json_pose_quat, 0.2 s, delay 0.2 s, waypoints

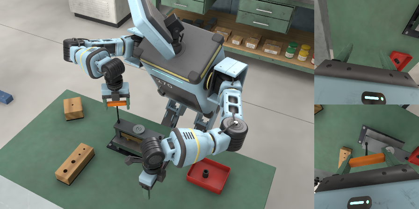R 420 -85 244, 0 -1 -100, -68 73 -1, 83. L 615 256 185, 0 0 -100, -99 -17 0, 78. Base. Camera 1128 655 1212, -58 -43 -69, -60 80 0
{"right": {"position": [0.420, -0.085, 0.244], "rotation": [0.003, 0.365, -0.931, 0.005], "gripper": 0.083}, "left": {"position": [0.615, 0.256, 0.185], "rotation": [0.002, 0.764, -0.646, 0.000], "gripper": 0.078}, "base": [0.000, 0.000, 0.000]}

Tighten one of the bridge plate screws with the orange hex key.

{"right": {"position": [0.420, -0.086, 0.239], "rotation": [0.003, 0.358, -0.934, 0.005], "gripper": 0.073}, "left": {"position": [0.614, 0.256, 0.185], "rotation": [0.003, 0.769, -0.640, -0.001]}}
